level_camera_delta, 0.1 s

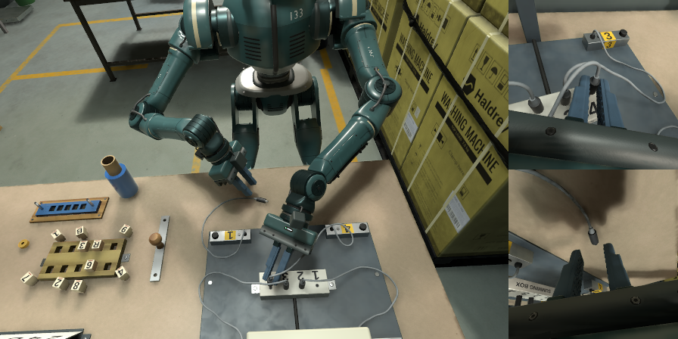R -68 634 482, 47 87 -15, 32 -1 95, 27. L -16 622 232, -42 51 -75, -88 -3 48, 11. Base. Camera 1493, -7 76 65, 100 9 0

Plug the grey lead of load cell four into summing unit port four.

L500507497500500500489 B500500500
